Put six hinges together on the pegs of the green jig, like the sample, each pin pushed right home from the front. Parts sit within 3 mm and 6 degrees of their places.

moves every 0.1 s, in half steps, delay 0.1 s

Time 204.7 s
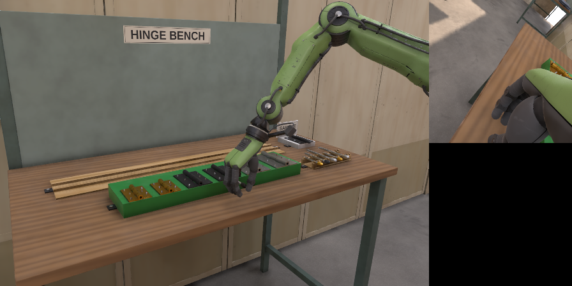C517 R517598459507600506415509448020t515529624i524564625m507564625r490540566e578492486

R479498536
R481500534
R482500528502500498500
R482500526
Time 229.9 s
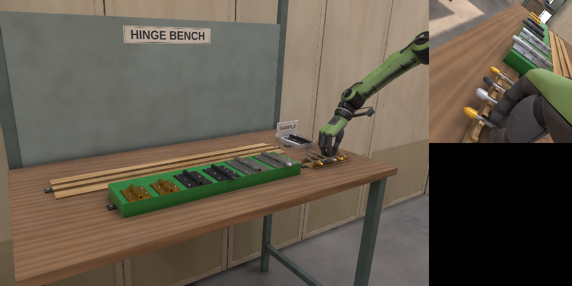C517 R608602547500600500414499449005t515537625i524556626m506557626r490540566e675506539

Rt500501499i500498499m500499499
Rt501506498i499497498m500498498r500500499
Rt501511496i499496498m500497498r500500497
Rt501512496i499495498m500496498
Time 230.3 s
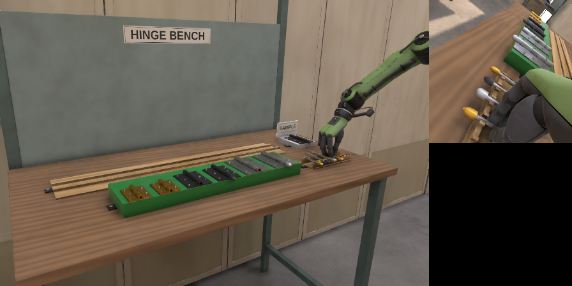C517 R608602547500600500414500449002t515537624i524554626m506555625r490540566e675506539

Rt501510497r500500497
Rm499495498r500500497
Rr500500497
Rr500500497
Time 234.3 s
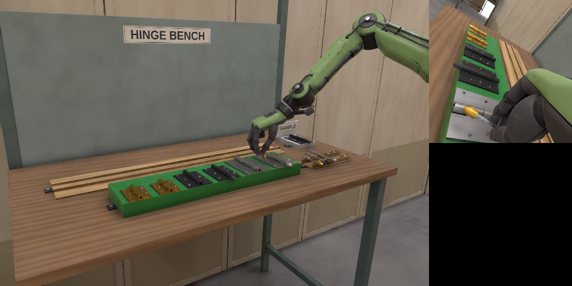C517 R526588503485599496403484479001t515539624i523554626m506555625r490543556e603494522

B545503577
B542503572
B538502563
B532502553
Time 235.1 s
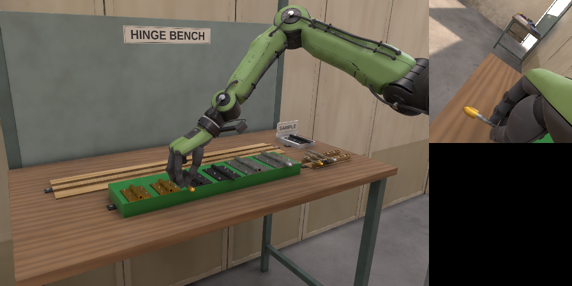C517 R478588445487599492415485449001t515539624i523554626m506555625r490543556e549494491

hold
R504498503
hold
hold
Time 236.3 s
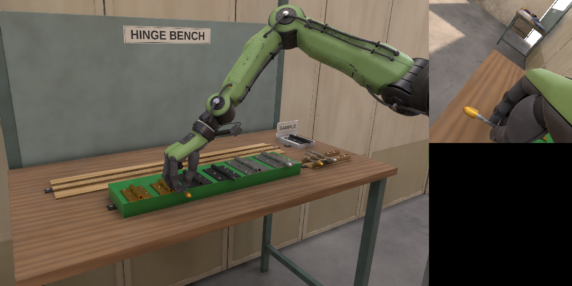C517 R477592446492600495413491451001t515539624i523554626m506555625r490543556e545494486

R496520499505504493500
R496518499505504493500
R496516499
R498508500503502496500
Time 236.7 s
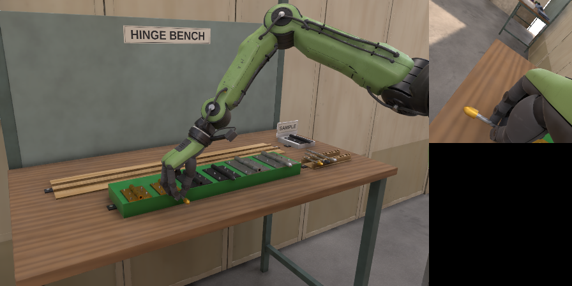C517 R477596446498600498412497453001t515539624i523554626m506555625r490543556e541494481

hold
R500498500500500500500
hold
hold
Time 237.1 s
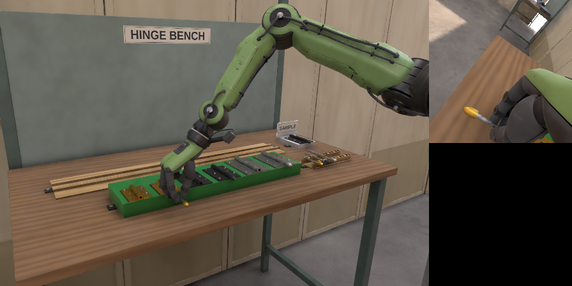C517 R477597446498600498411498453001t515539624i523554626m506555625r490543556e541494480

hold
R500500502
R499500504498502498500
R497500506
R495500505
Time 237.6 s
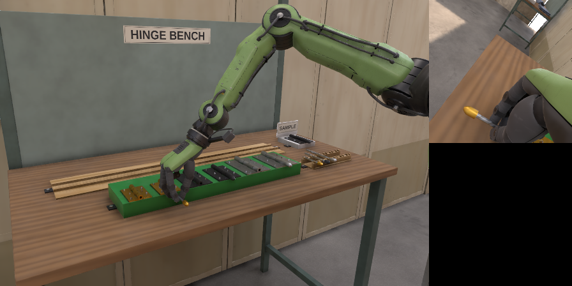C517 R477597447499600498411498454001t515539624i523554626m506555625r490543556e541495481

R495500505
R497500506
hold
hold
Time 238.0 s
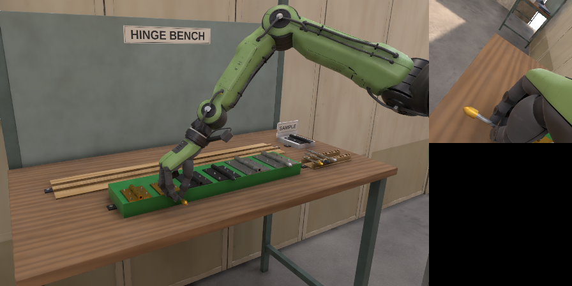C517 R476597448499600498411498454001t515539624i523554626m507555625r490543556e541495481

hold
R495500505
R492500511502500498500
R489502519
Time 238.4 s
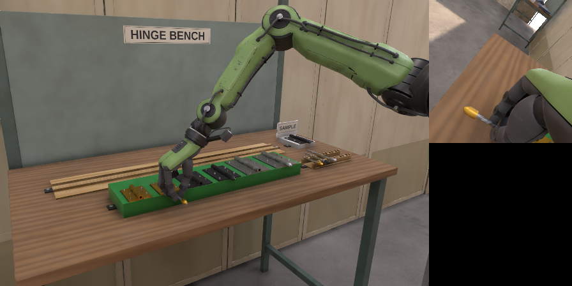C517 R475597449500600498411499454001t515539624i523554626m507556625r490543556e541495481

R489500519
R492500513
hold
hold
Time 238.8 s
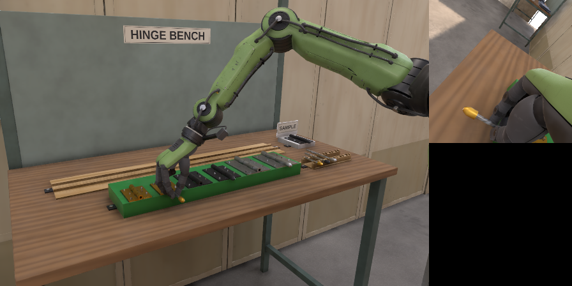C517 R473597452500600499411500454001t515539624i523554626m507556625r490543556e541496482

hold
Rt500505499i500497499m500498499
Rt500501500i500499500m500500501
Rt500499500i500502500m500502500
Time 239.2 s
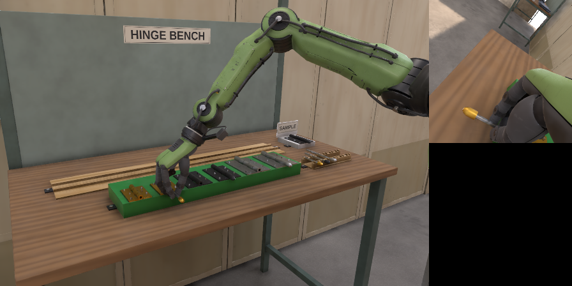C517 R473597452500600499411500454002t515538625i524555626m507556626r490543556e541496482

Rt500498500i500503500m500503500
Rt500496499i500504499m500504499
Rt500492500i499509500m500507500r500499502
Rt500494500i500507500r500498506
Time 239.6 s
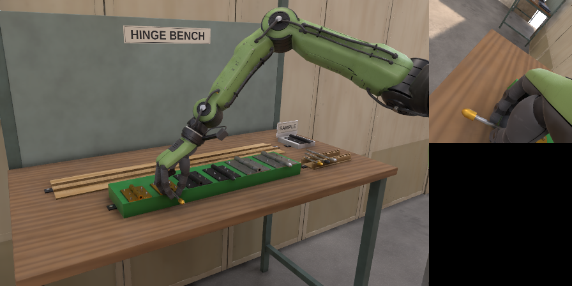C517 R473597452500600499411500454012t515533624i523560625m507561625r490543556e541496482

Rr500497507
Rr500498506
Rr500500504
R505502495t500499500r500500503
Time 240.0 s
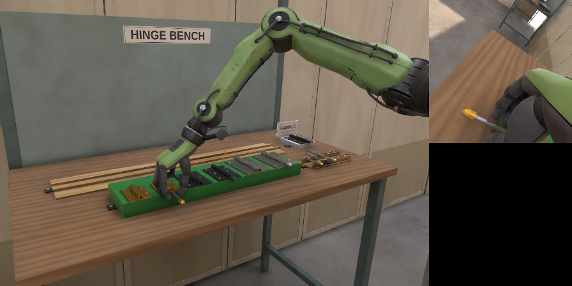C517 R473597452500600499411500454019t515530624i524564626m507565626r490540564e541496482

R514506488
R520510483
R523510479500498498500
R522508475
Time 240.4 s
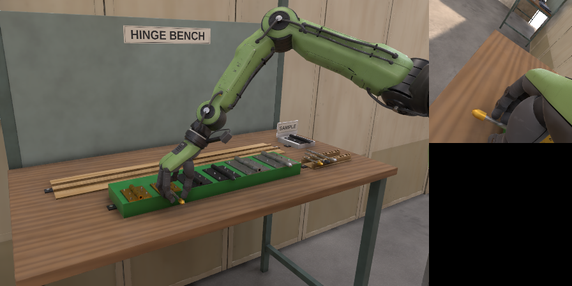C517 R477599449501600499411500454020t515529624i524564626m507565626r490540566e541496481

R520504472500500500500
R514500470
R508494467
R503494464502500498500
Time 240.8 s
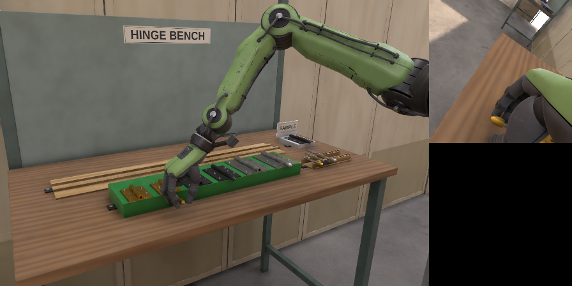C517 R480599442501600499411500454020t515529624i524564626m507565626r490540566e540494477

R499496464503500496500
R492500469504502497500
R483500478504502497500
R478498497
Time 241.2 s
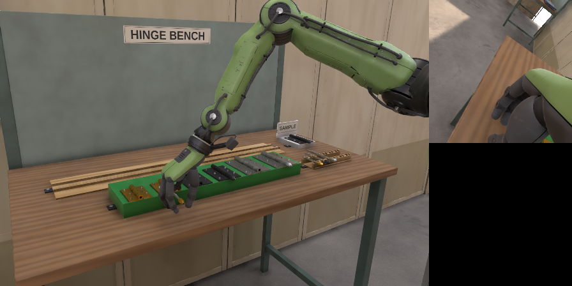C517 R478599436503600502411504455020t515529624i524564626m507565626r490540566e536492468

R475496523
R474496541
R476496543500500500500
R477496537
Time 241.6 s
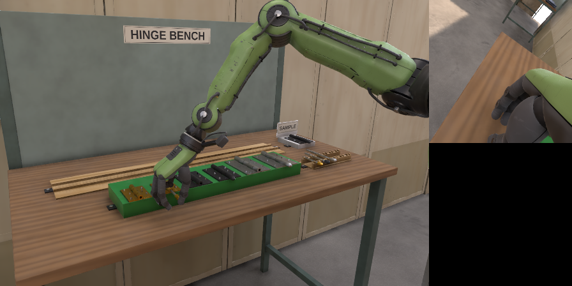C517 R473598443504600502411504455020t515529624i524564626m507565626r490540566e537494471

R477496533
R482496528
R489498519500500498500
R495500509
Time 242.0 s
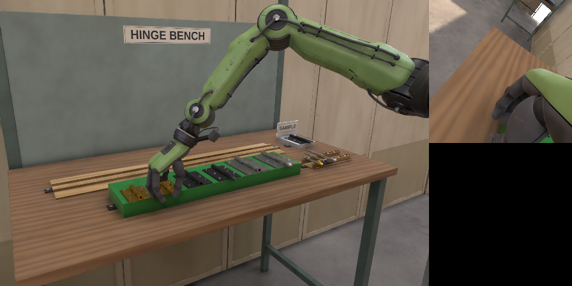C517 R470597448504600503411505455020t516529624i524564626m507565626r490540566e537495473

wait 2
Rt497500500
Rt496500500
R498496500500500502500
R500488498497500506500t495500500
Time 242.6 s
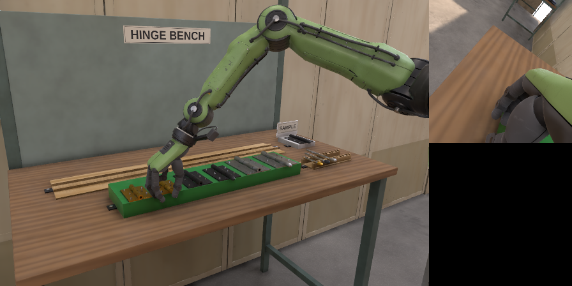C517 R470597449505600503411505455020t517529625i524564626m507565626r490540566e537496473

R502480498495500509500
R504476501495500509500t495501499
R503474506497496508500t496501499m500499500
R502478512499488504500
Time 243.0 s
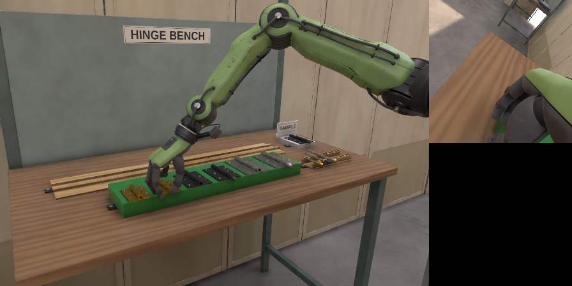C517 R470593448499600500411499455020t514529624i524564626m507565626r490540566e540494478

R508484515500482500500t501500500
R512488514501480496500t503500501
R517494510501478494500
R519494509501478492500
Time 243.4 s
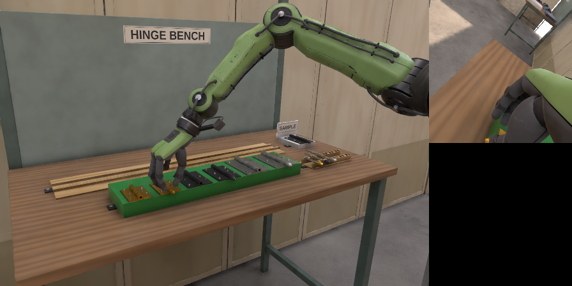C517 R472590451500600500417500444019t514530624i524564626m507564626r490540566e543494483

R521494511499476494500
R522494513499474494500
R524496515499472496500
R522496517498472498500
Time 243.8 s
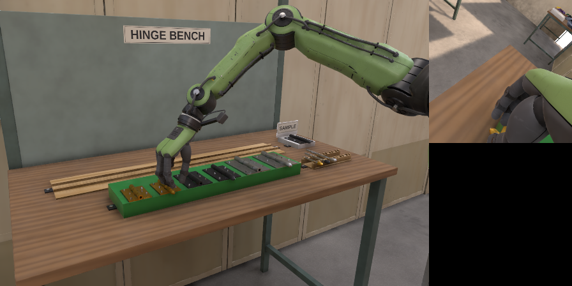C517 R476589454504600500429503430019t515530625i524564626m507564626r490540566e545495487

R522496517498474500500
R522496515496474499500
R522496513496476499500
R520498513496476501500
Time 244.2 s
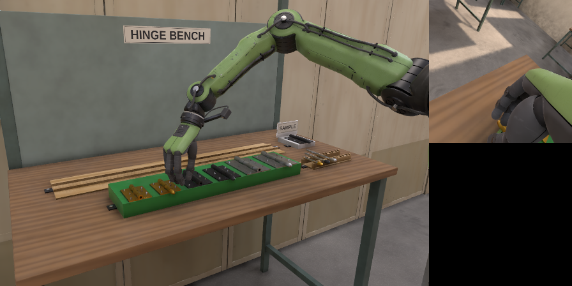C517 R481589457504600498443501418019t515530625i524564626m507564626r490540566e547498491

R520500513496478501500
R521500511496480501500
R515500508496484501500
hold
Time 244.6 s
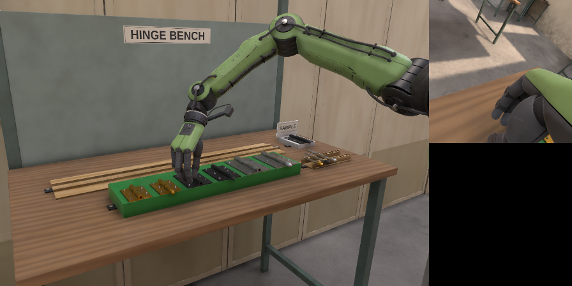C517 R485589459503600496457498410019t515530625i524564626m507564626r490540566e549500495

R502500500
hold
hold
B498500497
B492500487
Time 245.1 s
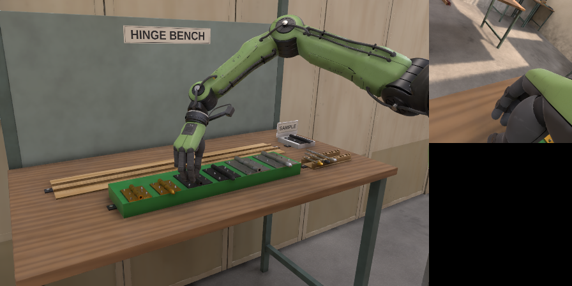C517 R485589460503600495458497409019t515530625i524564626m507564626r490540566e549500495

B483500473
R503498504 B473501459
B465502447
R505498505 B459502437
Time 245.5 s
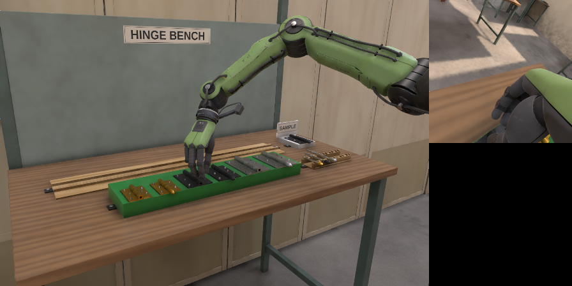C517 R497589476503600495451497413019t515530625i524564626m507564626r490540566e568500508

B454503431
B451503425
B449504422
B450504424
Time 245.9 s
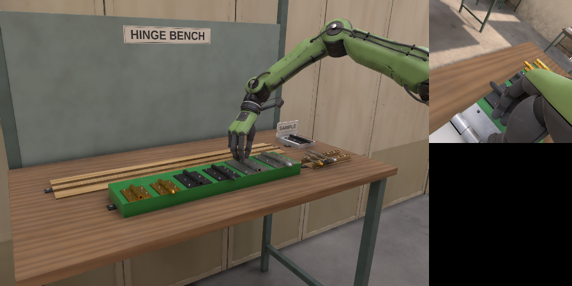C517 R533589510502600494434497425019t515530625i524564626m507564626r490540566e610500527

B452503428
B457503435
B462502443
B469502453
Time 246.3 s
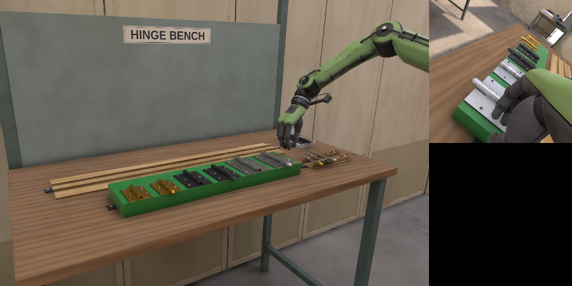C517 R575589536500600494420497440019t515530625i524564626m507564626r490540566e652500537

B478501467
R494500497 B487501480
hold
R492502497
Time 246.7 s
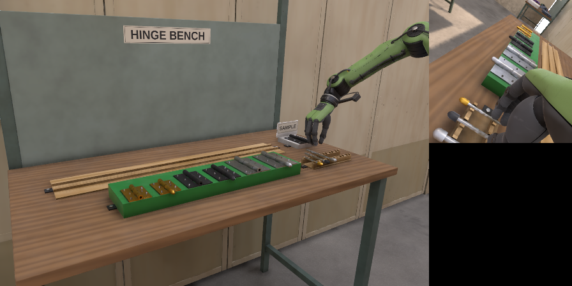C517 R594588544500600494415497447019t515530625i524564626m507564626r490540566e666500538

hold
hold
hold
hold
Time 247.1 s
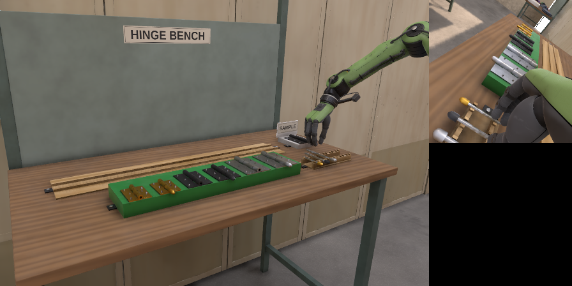C517 R593589543500600494415497447019t515530625i524564626m507564626r490540566e666500538

hold
R510514499498502498500
R520528499495502495500
R526534499495502495500
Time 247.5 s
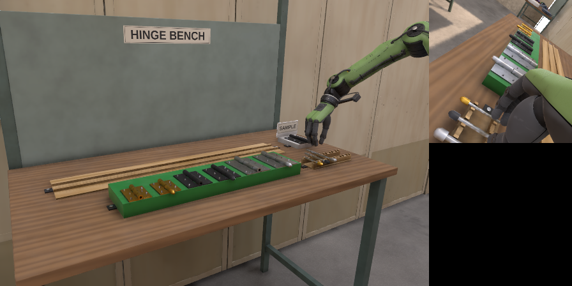C517 R595591543501600493415497448019t515530625i524564626m507564626r490540566e666501538

R524532499495502495500
R521528497
R517524496498500500500
R510522497502500502500
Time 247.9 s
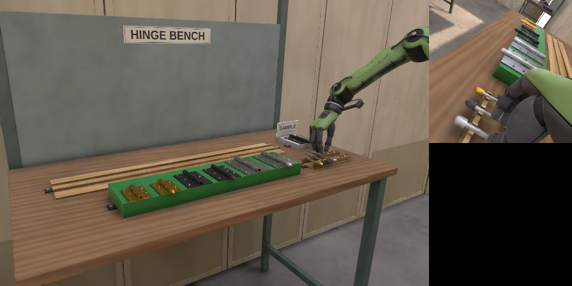C517 R600597543503599490414498449019t515530625i524564626m507564626r490540566e668505540

R506518499505500505500
R500514498505500505500
R498512498506500503500
R498510500506500503500
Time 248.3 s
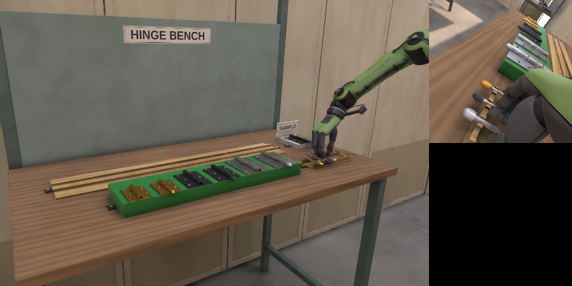C517 R601600543501600493414497449019t515530625i524564626m507564626r490540566e670506540

R498508500506500503500
hold
hold
Rm499501500
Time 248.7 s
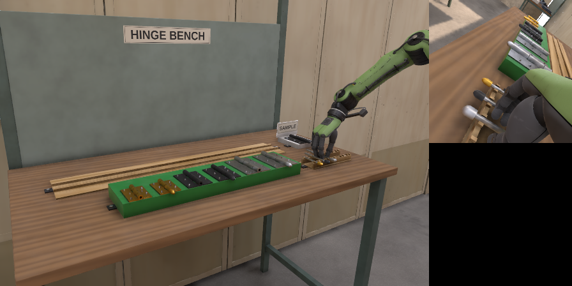C517 R600601543499600496414497449019t515530625i524564626m507563625r490540566e670506540

Rt500507500i500494500m500495500
Rm500495500
Rt500507500i500494500m500495500
Rt500506500i500494500m500495500
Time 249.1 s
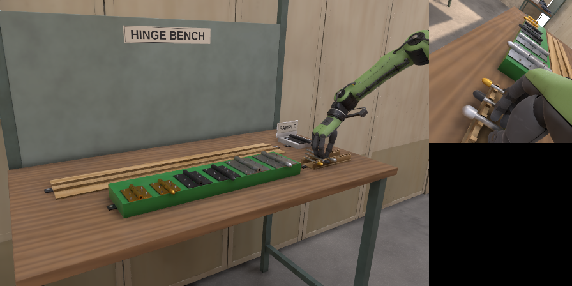C517 R600602543499600496414497449008t515535625i524559626m507558625r490540566e670506540

Ri500494500m500495500
Rt500504499i500497499m500498499
Rt501509497i499496498m499497498r500500499
Rt501514495i499495497m499496497r500500497
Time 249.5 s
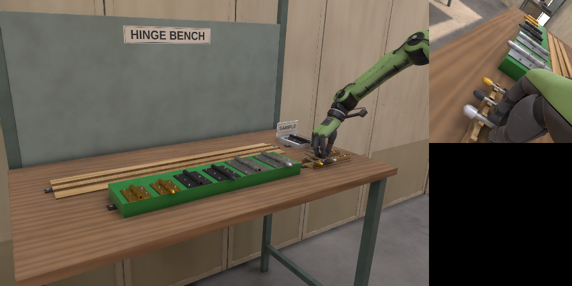C517 R600602543499600496414497449004t515536626i524556626m507556626r490540566e670506540

hold
Rm500495498r500500497
Ri498494498r500500497
hold
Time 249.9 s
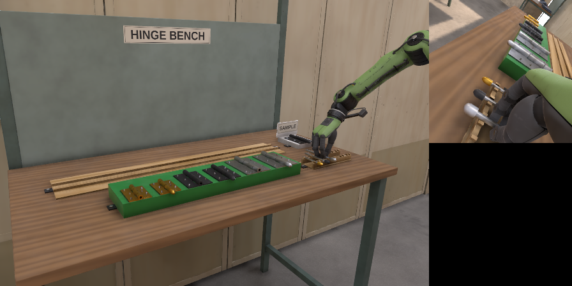C517 R600602543499600496414497449003t515538625i525556625m506556625r490540562e670506540

Rr500500497
hold
Rr500501497
R498498498
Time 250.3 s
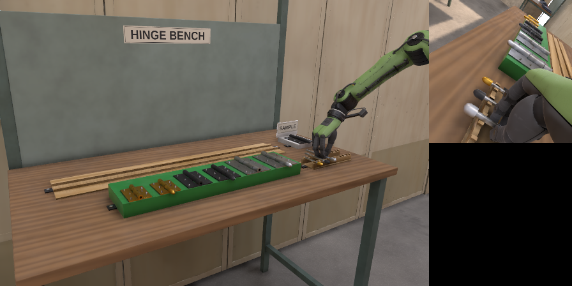C517 R600602543499600496414497449003t515538625i524556625m506556625r490540559e670506540

hold
Rr500501499
hold
hold
R500492500496500499500r500501499
